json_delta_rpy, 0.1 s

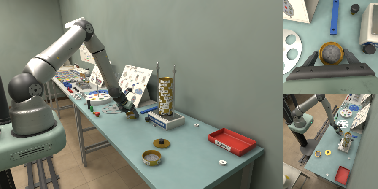R 586 187 25, 55 17 -82, 30 -96 0, 88. Base. Camera 44 -810 500, 51 81 -29, 84 -54 -3

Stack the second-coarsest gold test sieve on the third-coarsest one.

{"arm": {"position": {"x": -0.4, "y": -0.1, "z": -0.1}}}
